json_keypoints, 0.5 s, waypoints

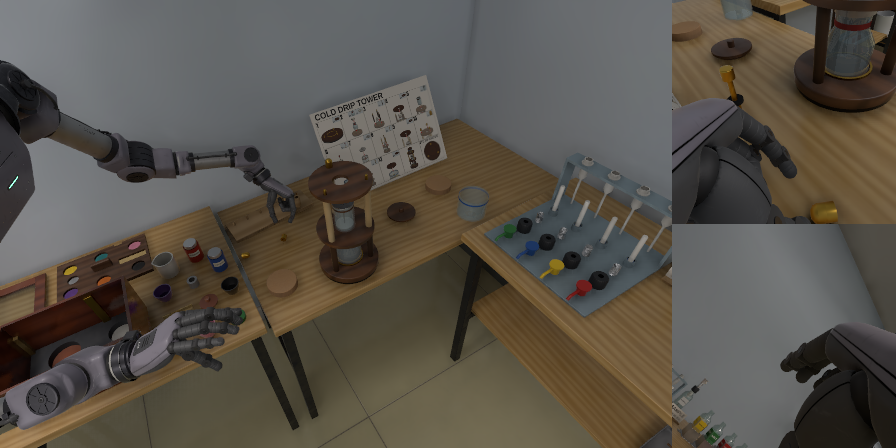R 399 -185 339, 87 -8 -49, 50 20 84, 96, tips 15 -12 123, 26 105 124, 5 106 125, -16 106 122, -40 102 103. L 473 415 61, -13 -48 -87, -99 5 12, 19, tips 15 -23 125, 23 -70 126, 5 -43 74, -11 -40 66, -27 -38 60. Base. Camera 593 -565 925, 4 73 -69, 99 -14 -10
{"right": {"points": [295.1, -175.8, 398.3, 370.0, -196.8, 290.1, 428.0, -173.5, 387.9], "thumb": [15.0, -12.1, 123.1], "index": [25.9, 105.4, 124.4], "middle": [5.0, 106.3, 125.3], "ring": [-16.1, 106.2, 121.7], "little": [-39.7, 102.0, 103.2]}, "left": {"points": [488.2, 472.7, 165.0, 453.3, 416.1, 63.3, 492.0, 414.2, 58.5], "thumb": [15.0, -22.7, 124.6], "index": [22.5, -70.2, 125.9], "middle": [5.0, -43.4, 74.3], "ring": [-11.3, -40.4, 66.2], "little": [-27.0, -37.6, 59.8]}, "base": [0.0, 0.0, 0.000]}

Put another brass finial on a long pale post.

{"right": {"points": [295.6, -175.5, 398.5, 370.5, -196.3, 290.2, 428.5, -173.2, 388.0]}, "left": {"points": [479.4, 445.5, 116.5, 445.8, 387.5, 15.1, 484.7, 386.2, 10.5], "thumb": [15.3, -22.3, 124.3], "index": [22.3, -70.2, 126.0], "middle": [5.0, -43.4, 74.4], "ring": [-11.3, -40.4, 66.3], "little": [-27.0, -37.5, 59.9]}, "base": [0.2, 0.1, 0.000]}
